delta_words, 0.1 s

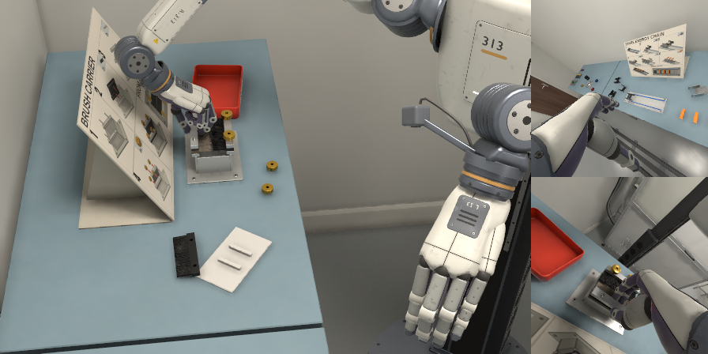R -164 1049 1341, 0 100 0, 99 1 11, 12, tips 15 33 124, 24 60 125, 6 60 125, -10 40 64, -21 39 58. L 192 713 596, 0 100 0, 52 0 85, 96, tips 15 12 123, 21 -106 124, 4 -106 125, -13 -107 122, -28 -104 102. Camera 1998, -1 66 75, 100 1 0

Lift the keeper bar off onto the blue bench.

R up 12 close 12t501513496i499494499m499494498r500500497l501501497 L right 0 tipaway 0
